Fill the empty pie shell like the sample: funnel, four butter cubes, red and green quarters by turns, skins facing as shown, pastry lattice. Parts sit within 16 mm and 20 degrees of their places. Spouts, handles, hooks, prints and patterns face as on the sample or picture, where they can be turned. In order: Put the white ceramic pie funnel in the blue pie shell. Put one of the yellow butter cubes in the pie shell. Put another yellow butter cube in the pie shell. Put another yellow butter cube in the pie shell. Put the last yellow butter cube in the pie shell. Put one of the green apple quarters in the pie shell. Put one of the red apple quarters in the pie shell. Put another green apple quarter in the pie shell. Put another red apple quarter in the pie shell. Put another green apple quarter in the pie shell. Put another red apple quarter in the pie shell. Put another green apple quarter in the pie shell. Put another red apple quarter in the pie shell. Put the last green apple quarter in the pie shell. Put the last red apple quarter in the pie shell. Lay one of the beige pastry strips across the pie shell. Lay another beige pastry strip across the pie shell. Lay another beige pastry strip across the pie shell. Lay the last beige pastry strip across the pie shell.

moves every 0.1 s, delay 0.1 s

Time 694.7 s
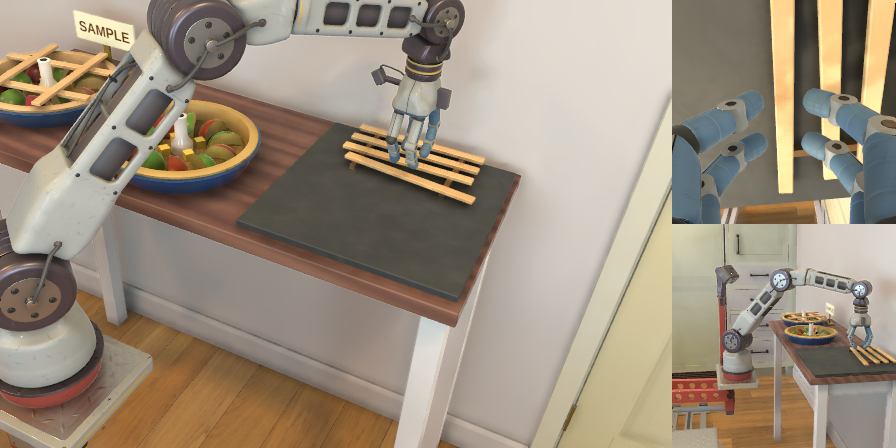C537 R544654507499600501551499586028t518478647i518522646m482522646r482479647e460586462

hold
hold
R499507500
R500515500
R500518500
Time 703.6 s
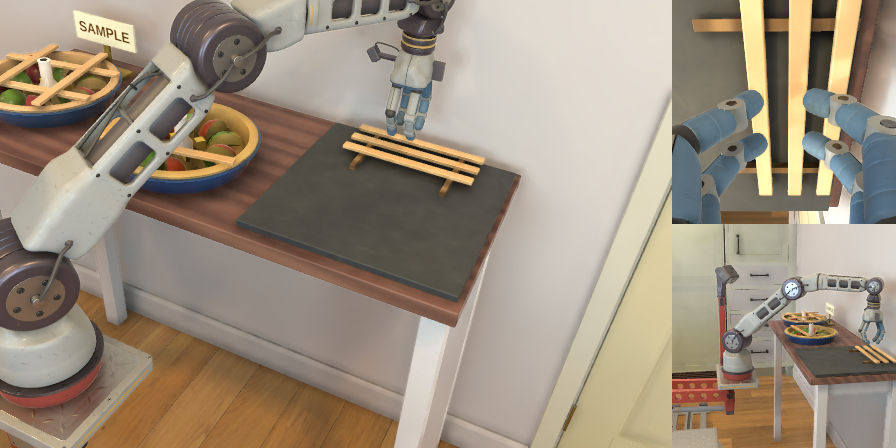C537 R545652528499600500541500591027t518478647i518522647m482522647r482478646e465596474

R510506503
R503504501500500500500
hold
R500500500
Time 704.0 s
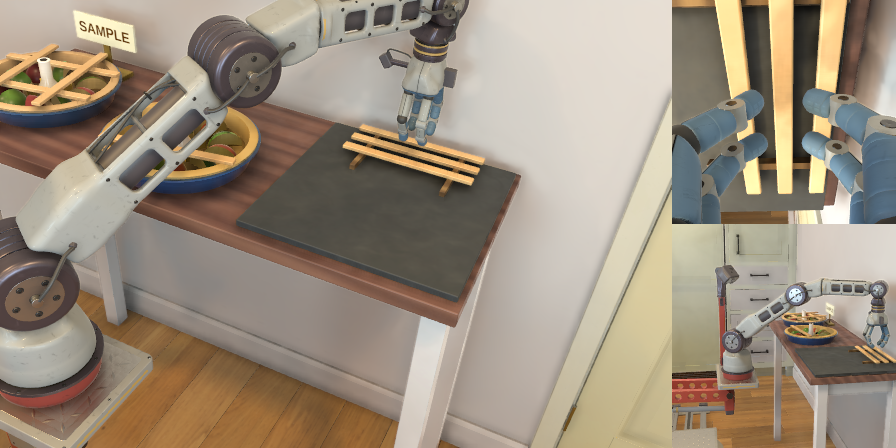C537 R549654528500600501541499591027t518478647i518522647m482522647r482478646e471603476

hold
R500505500
R500512500
R501517500
R501518500t500502500i500498500m500498500r500501500
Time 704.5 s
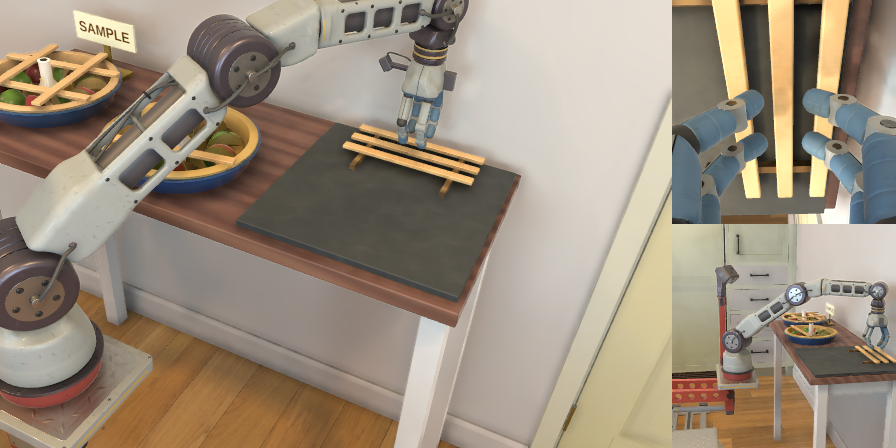C537 R549657528500600501541499591027t518478647i518522647m482522647r482478646e470603476

R500515500t500506500i500495500m500495500r500504500
R500511500t500509500i500492500m500492500r500508500
R500507500t500506500i500494500m500494500r500510501
R500505500t500504500i500494500m500494500r500505500
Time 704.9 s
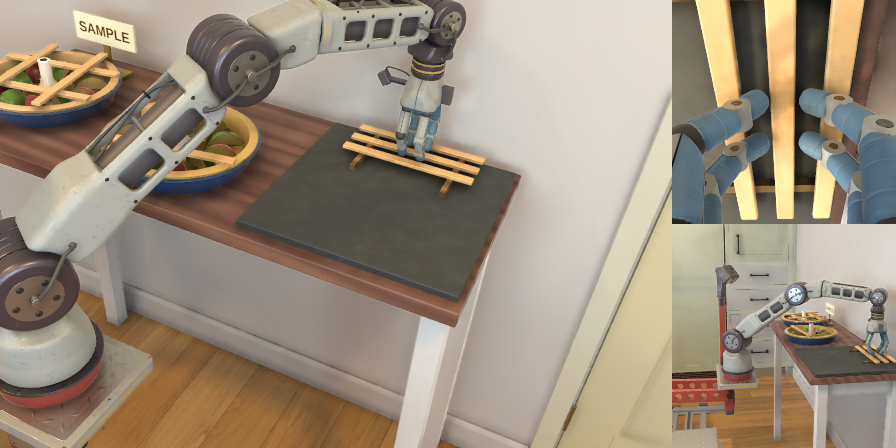C537 R549663528500600501542499591018t518483647i518518647m482518647r482482646e470602476

Rt500503499i500497499m500498499r500501499
Rt500505497i500493497m500494497r500504497
Rt500505498r500505498
R500503500i500494498m500495498
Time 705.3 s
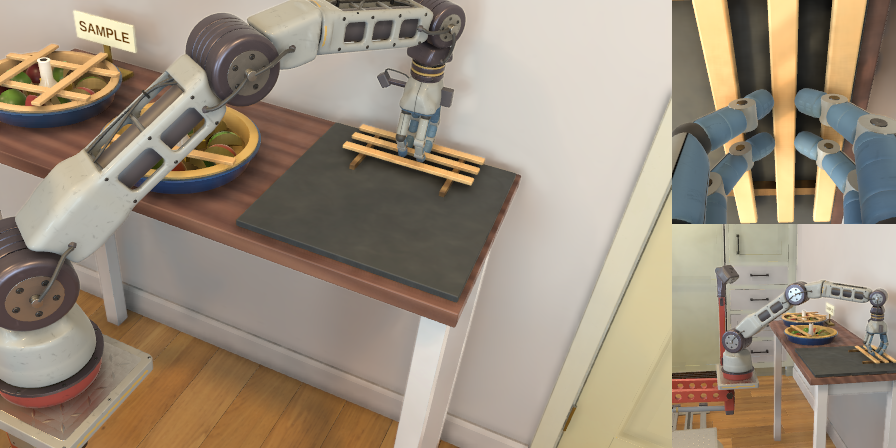C537 R549664528500600501542499591014t518486647i518516647m482515647r482485646e470602476

hold
R500502500
R500499500
R500494500
R500487500
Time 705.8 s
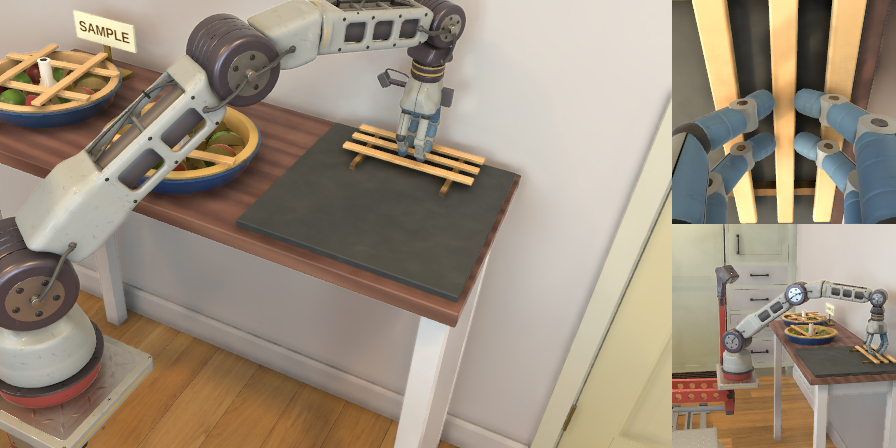C537 R549664528500600501541499591013t518486647i518515647m482515646r482485646e470602476

R500480500
R499477500
R499477500
R500485500
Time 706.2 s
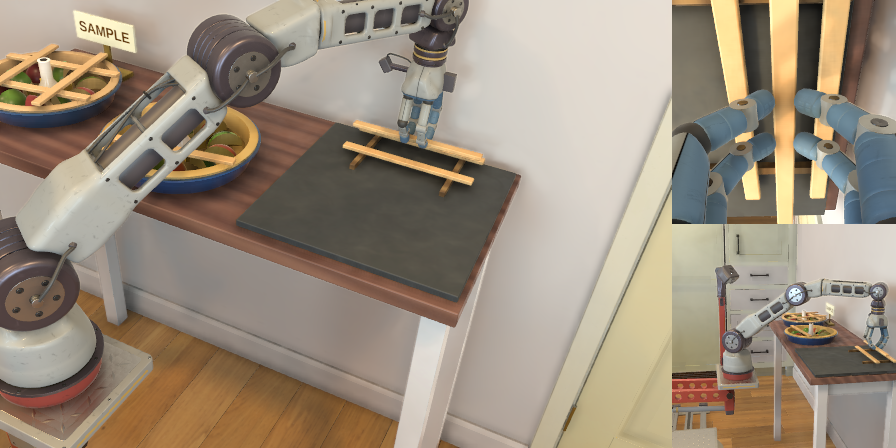C537 R549655528500600501541499591013t518486647i518515647m482515646r482485646e470603476

hold
hold
hold
R491499500
R481498501500499500500
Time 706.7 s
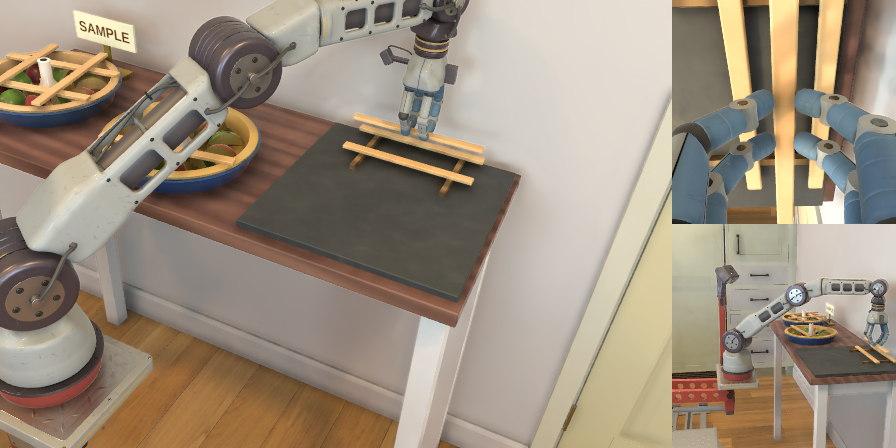C537 R549653528500600501541499591013t518486647i518515647m482515646r482485646e471603476

R467496502500498500500
R456497503499498500500
R448495503500497499500
R446496503500497500500
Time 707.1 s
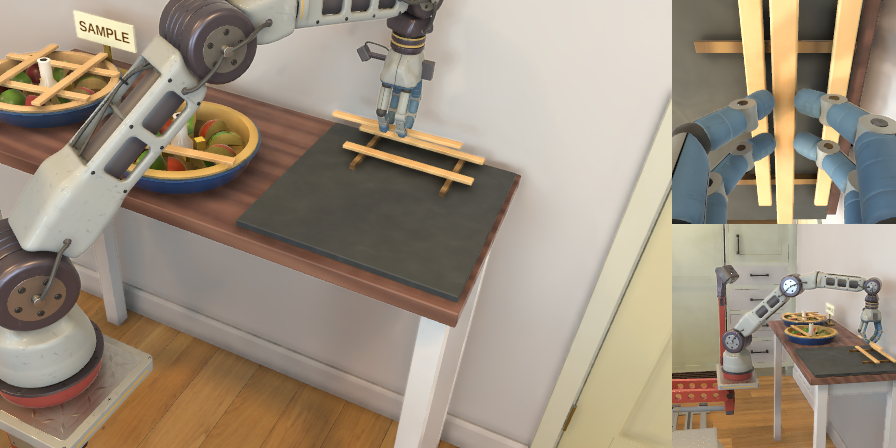C537 R536652529500600500540500592013t518486647i518515647m482515646r482485646e460591474

R445495502500497500500
R445496503500497500500
R445495503500497500500
R446496503500497500500
